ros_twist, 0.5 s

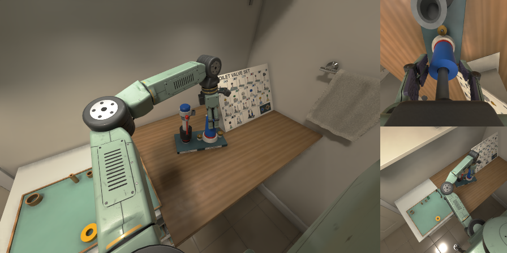R 633 -408 933, -6 -12 -99, 92 -40 0, 67. Base. Camera 228 -44 1343, 65 -40 -64, -52 -85 0

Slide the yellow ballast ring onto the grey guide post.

twist: {linear: {x: -0.013, y: 0.021, z: 0.154}, angular: {x: 0.00, y: 0.00, z: -0.01}}
gripper: {position: 0.067}
cmd_vel: {linear: {x: 0.000, y: 0.000}, angular: {z: 0.000}}
